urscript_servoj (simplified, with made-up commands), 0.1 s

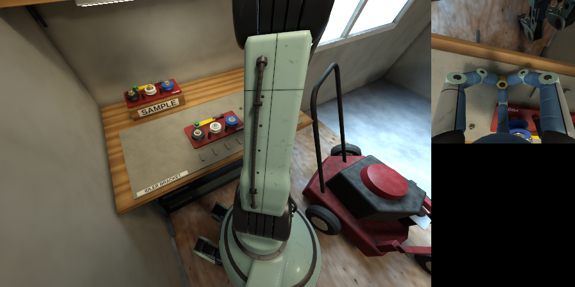R joints 77 12 132 17 35 -127, 58 -341 13, -1 0 -100, 81 59 0, 16, tips 0 -17 131, 13 8 130, -14 8 130. Torso joints 193. Base. Camera 10 143 574, 27 -54 -80, -90 -44 0
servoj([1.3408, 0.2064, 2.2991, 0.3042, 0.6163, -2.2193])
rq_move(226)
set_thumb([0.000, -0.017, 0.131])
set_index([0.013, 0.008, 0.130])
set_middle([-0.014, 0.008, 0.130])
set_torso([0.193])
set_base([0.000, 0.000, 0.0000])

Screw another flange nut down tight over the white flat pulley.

servoj([1.3101, 0.1457, 2.2791, 0.2736, 0.6882, -2.2031])
rq_move(253)
set_thumb([0.000, -0.014, 0.129])
set_index([0.009, 0.005, 0.127])
set_middle([-0.009, 0.006, 0.127])
